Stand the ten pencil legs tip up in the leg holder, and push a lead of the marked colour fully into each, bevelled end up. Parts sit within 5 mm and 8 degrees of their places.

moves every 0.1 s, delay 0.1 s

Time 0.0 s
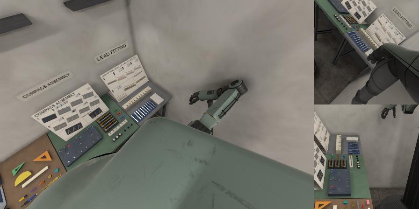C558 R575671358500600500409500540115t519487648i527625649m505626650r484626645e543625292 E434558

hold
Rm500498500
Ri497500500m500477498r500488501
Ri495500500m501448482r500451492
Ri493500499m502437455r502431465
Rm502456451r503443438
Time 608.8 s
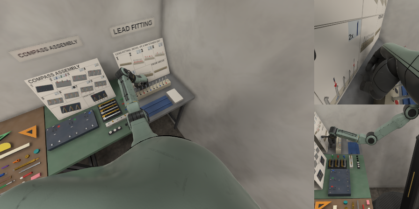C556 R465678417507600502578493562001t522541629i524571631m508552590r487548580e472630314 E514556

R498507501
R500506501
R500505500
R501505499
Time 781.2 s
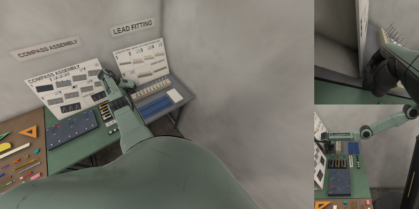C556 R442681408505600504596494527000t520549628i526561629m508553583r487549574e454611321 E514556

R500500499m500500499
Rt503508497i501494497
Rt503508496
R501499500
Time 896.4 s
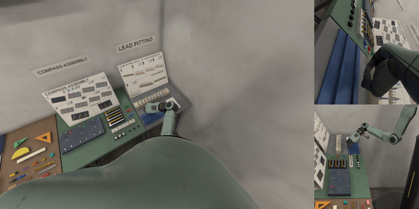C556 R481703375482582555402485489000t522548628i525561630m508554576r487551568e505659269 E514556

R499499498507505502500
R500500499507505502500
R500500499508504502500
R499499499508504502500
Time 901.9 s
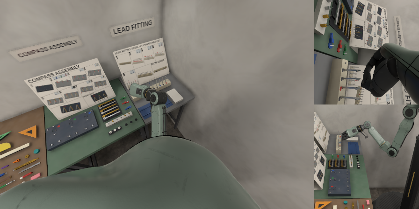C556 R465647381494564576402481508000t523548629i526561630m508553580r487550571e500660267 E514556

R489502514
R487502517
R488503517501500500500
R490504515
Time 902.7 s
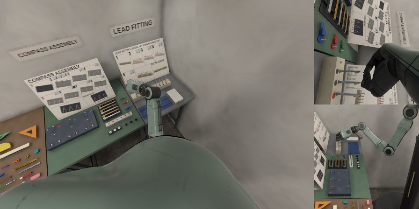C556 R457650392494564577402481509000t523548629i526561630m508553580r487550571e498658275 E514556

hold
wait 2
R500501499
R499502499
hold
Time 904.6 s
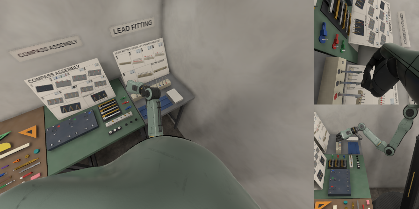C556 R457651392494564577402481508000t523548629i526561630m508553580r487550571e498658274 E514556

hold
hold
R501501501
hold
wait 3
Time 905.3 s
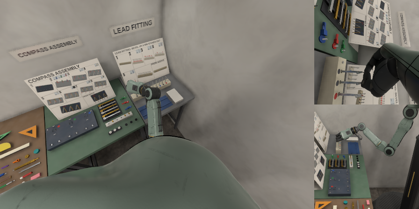C556 R457651392494564577402481508000t523548629i526561630m508553580r487550571e498658274 E514556

R500500500
hold
R500499500
R500499501
hold
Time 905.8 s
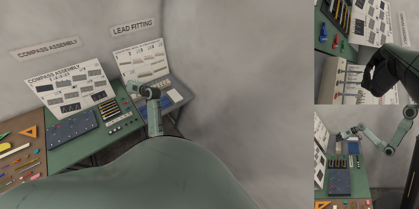C556 R457651392494564577402481508000t523548629i526561630m508553580r487550571e498658274 E514556

R499500501
hold
R500500500
R500501500
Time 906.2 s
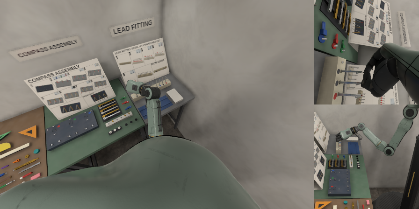C556 R456651393494564577402481508000t523548629i526561630m508553580r487550571e498658274 E514556

hold
hold
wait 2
R500499500
hold
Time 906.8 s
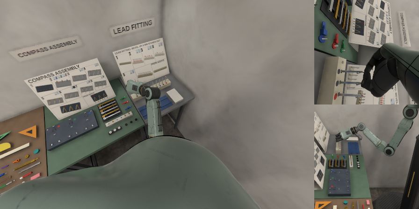C556 R456652393494564577402481508000t523548629i526561630m508553580r487550571e498658274 E514556

R500499499
R500499499
R500499499
hold
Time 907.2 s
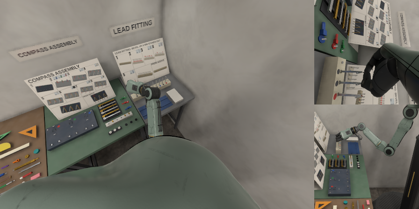C556 R456651392494564577402481508000t523548629i526561630m508553580r487550571e498658274 E514556

hold
R501500499
hold
R500501499
hold
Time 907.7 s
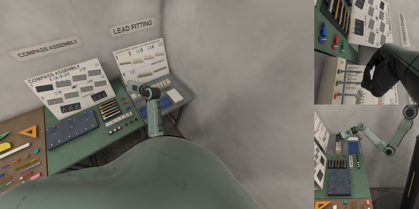C556 R457651392494564577402481508000t523548629i526561630m508553580r487550571e498658274 E514556

R500501500
hold
hold
R500501500
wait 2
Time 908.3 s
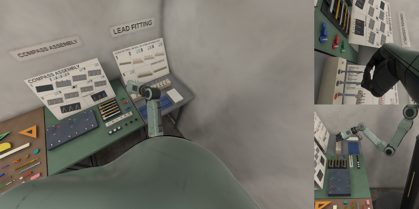C556 R457652392494564577402481508000t523548629i526561630m508553580r487550571e498658274 E514556

hold
hold
R501500500
hold
R501500501
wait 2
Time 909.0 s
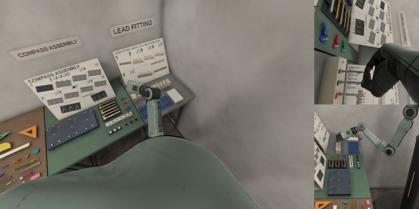C556 R457652392494564577402481508000t523548629i526561630m508553580r487550571e498658274 E514556

hold
R500500499504500500500
R500500498508500500500
R500500497510500499500
R500500498511500499500
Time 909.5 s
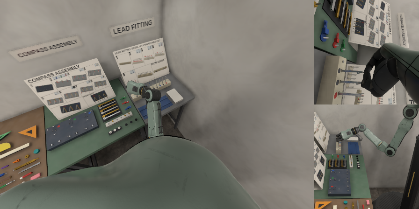C556 R457651392494559580402480507000t523548629i526561630m508553580r487550571e498659271 E514556

R499501498511500499500
R499501498511500499500
R500501497512500499500
R500501498511500499500
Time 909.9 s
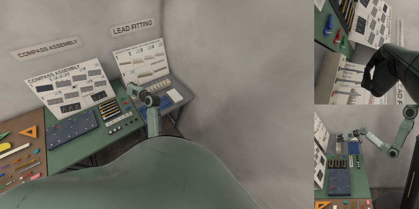C556 R457651392495545589402481504000t523548629i526561630m508553580r487550571e498660263 E514556

R500500499507500500500
hold
hold
hold
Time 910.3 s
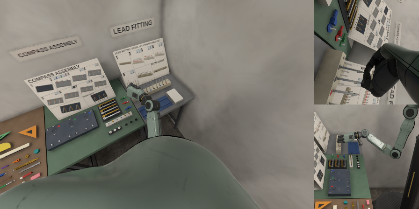C556 R457651391495536593402481502000t523548629i526561630m508553580r487550571e499661259 E514556

R500500499504500500500
R499501499507500499500
R499502498508500499500
R500501498508500500500
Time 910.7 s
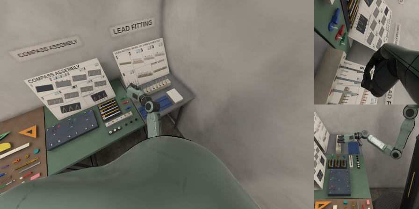C556 R457651391495531595402482501000t523548629i526561630m508553580r487550571e499661257 E514556

R500501499508500500500
R500501499507500499500
R500501499507500499500
R500501499506500499500
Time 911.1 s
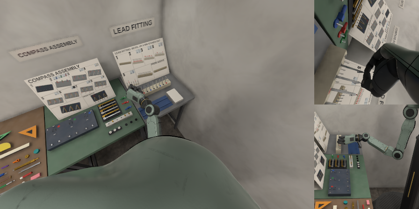C556 R457651391496520598402483499000t523548629i526561630m508553580r487550571e499662253 E514556

hold
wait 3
R500501500
hold
R501501500
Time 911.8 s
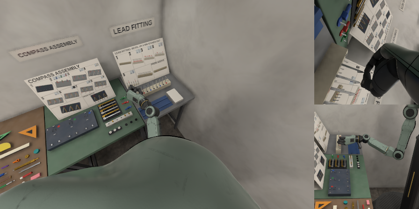C556 R457651390496514599401483498000t523548629i526561630m508553580r487550571e499662252 E514556

R501502501
hold
hold
hold
hold
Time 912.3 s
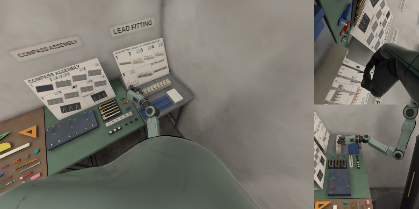C556 R457651391496514599401483498000t522548629i526561630m508553580r487550571e499662252 E514556

R499501500
hold
R500502500
R500502499
hold
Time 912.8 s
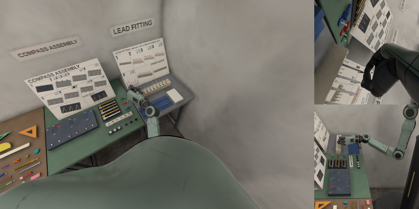C556 R457651391496514599401483498000t522548629i526561630m508553580r487550571e499662252 E514556

R501501500
R501501501
R500501501
hold
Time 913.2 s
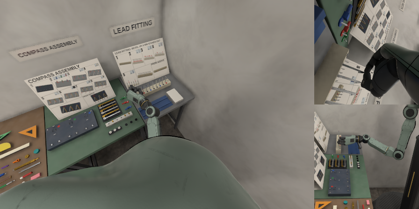C556 R457651391496514599401483498000t522548629i526561630m508553580r487550571e499662252 E514556

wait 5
R499500500
hold
R500500500
hold
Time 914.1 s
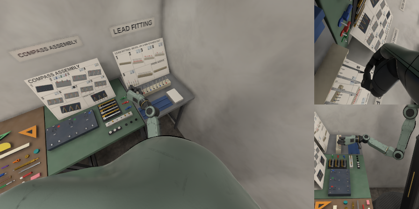C556 R457651391496515599401483498000t522548629i526561630m508553580r487550571e499662252 E514556

hold
Rt501502499i500498499
Rt499500500i500499500
Rt500499500i500501500
hold
Rt500498500i500502500
Rt500498500i500502500
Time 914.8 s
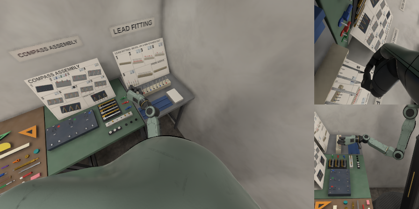C556 R457651391496515599401483498000t522547629i526562631m508553580r487550571e499662252 E514556

Rt500495500i499507500m500500504r500499504
Rt500495500i499507500m500500507r500499506
Rt500497500m500500507r500499506
Rm500500505r500499504
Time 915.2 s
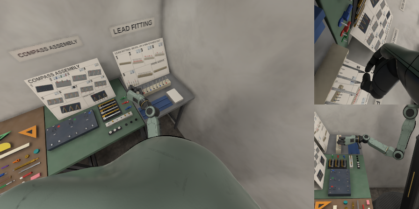C556 R457651391496514599401483498000t522543629i525568631m508552584r487549575e499662252 E514556

Rr500499503
hold
R500499500
R500497500m500500501
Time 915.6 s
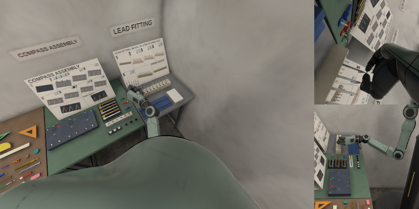C556 R457651391496514599401483498001t522542629i525570631m508552589r487548579e499662252 E514556

R500495500
R500493500
R500493500
R500493500
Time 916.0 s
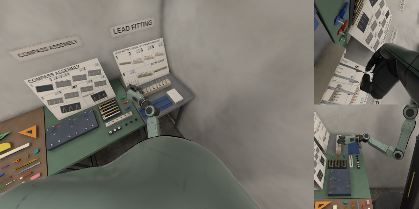C556 R457649391496515599401483498001t522542629i525570631m508552590r487548579e499662253 E514556

R500495500
hold
hold
R501496499
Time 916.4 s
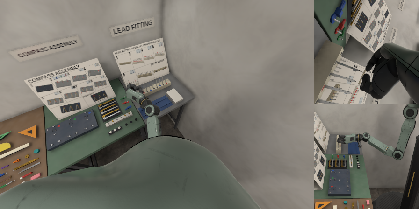C556 R457647391496514599401483498001t522542629i525570631m508552590r487548579e499662253 E514556

R501492498498500501500t500502500i500498500
R500493499492500502500t500505500i500495500
R500496501485500503500t500505500i500495500
R500498502480500504500t500505500i500495500
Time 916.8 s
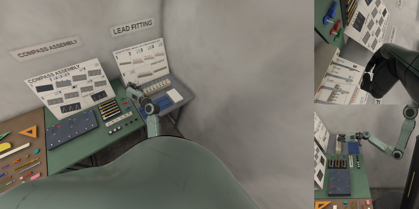C556 R457645390495523597402481499000t522545629i525567631m508552590r487548579e499662255 E514556

R501498502476500504500t500504500i500496500
R501498502473500505500t500500499i500499499
R501497502472500506500t501507496i502492496m500500498r500500498
R501498503471500506500t502515491i503485491m500499496r500500496
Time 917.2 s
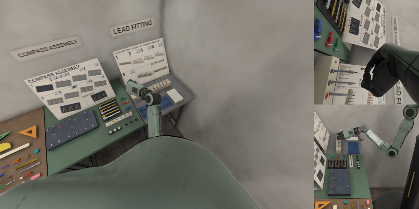C556 R457646390492556583403476507000t522548629i525564631m508552590r487548579e498660267 E514556

R501498504470499505500t504522486i505479485
R500498504470499505500t504522486m500500496r500500496
R500499503470500506500t504522486i504480486m500500496r500500497
R501499503471500506500m500500496r500500497
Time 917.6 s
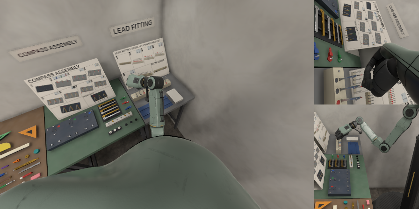C556 R457647390486585551405473518000t522549628i525561630m508552584r487548574e498653287 E514556

R501499503471499505500t504521487i504481487m500500496r500501497
R500500503474499505500t504520488i504483488m500500496r500501497
R500501503480500504500t504519488r500501497
R500504503487500502500m500501498r500501498
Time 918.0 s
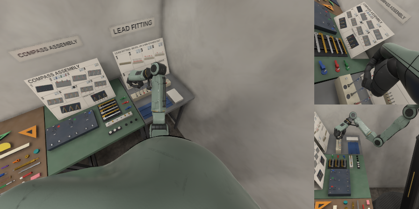C556 R457647390478597513407476528000t522550628i525562630m509552579r487549570e500644303 E514556

R499507502493500501500t504520488i504482488r500502499
R499506501m500502499
Rt504519488i504483488m500501499
Rt503516490i503485491
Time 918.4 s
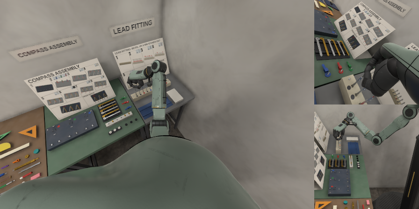C556 R457650390477597503408477531000t522550629i525562630m509554577r487551569e500641308 E514556

R500500500t503517490i503485490m500500501
hold
Rr500499501
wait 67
Rt503515491i503487491m500499501r500500501
Rt502506495i501495496m500499505r500499504
Rt501496499i499506500m499499508r500498508
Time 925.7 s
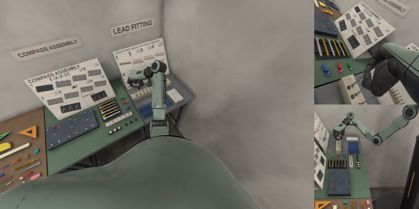C556 R457650390477597504408477531000t522550629i525562630m509553579r487550570e500641307 E514556

Rt501491501i499510501m499500505r500498508
Rt500492501m500500503
Rm500500503r500500502
hold
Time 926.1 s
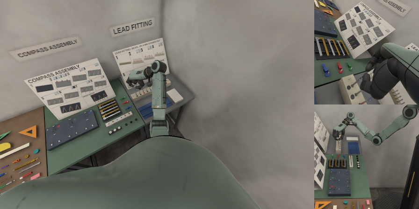C556 R457650390477597504408477531001t522541629i524571631m508552586r487548579e500641307 E514556

Rm500500503
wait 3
Rt500504500i500496500
Rt500505500i500495500
Rt500505500i500495500
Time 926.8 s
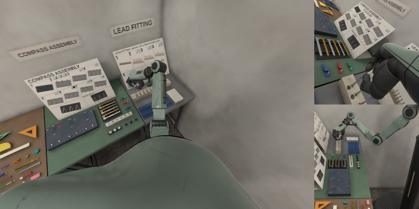C556 R457650390477597504408477531000t522543629i524570631m508552589r487548579e500641307 E514556

Ri501494500
Rt500503500
Rt500503500
Rt500504500
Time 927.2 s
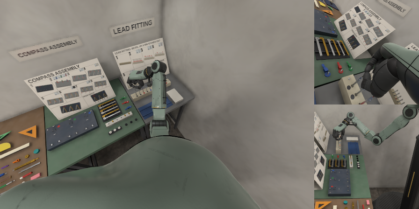C556 R457650390477597504408477531000t522547629i525564631m508552589r487548579e500641307 E514556

Rt501504498i501494497m500500499
Rt502511493i502487492m500500497r500501497
Rt503519487i504480486m500500496r500500496
Rt504522485i504479484m500500496
R500501500t504520487i503481486m500500496r500500497
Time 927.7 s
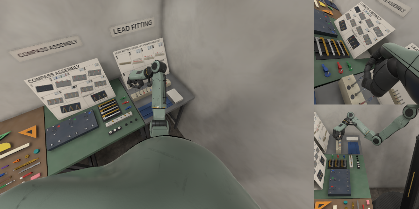C556 R457650390477597504408477531000t521549628i526561630m508552586r487548576e500641307 E514556

R500504500t504519488i503482487m500500496r500500497
R500505500i504482487m500500496r500500497
R500503501m500500496r500501497
R500502501m500500496r500501497
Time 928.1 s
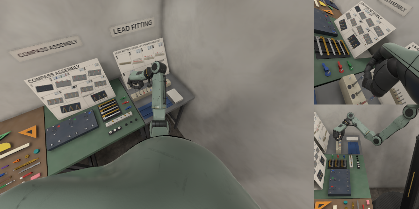C556 R457651390477597504408477531000t521550627i526561630m508553580r487548572e500641307 E514556

R501503500m500501497r500501497
R501504499r500501498
R500505500t505520488m500501499r499501498
R500506500t505521487i504481486r499502499
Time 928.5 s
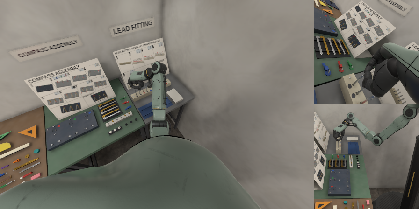C556 R457652390477597504408477531000t521550627i525561630m508553577r487550569e500641307 E514556

Ri504480486r500501499
Rm500500499r500501499
hold
hold
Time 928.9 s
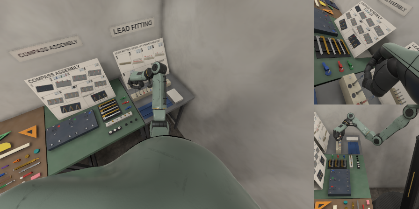C556 R457652391477597504408477531000t521550627i526561630m508554576r486552568e500641307 E514556

hold
hold
R498507500
R497508500
R497509500
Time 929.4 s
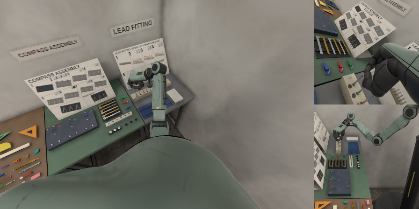C556 R456652391477597504408477530000t521550627i526561630m508554576r486552567e500642307 E514556

R496509500
R496509499
R496509499
R496509500
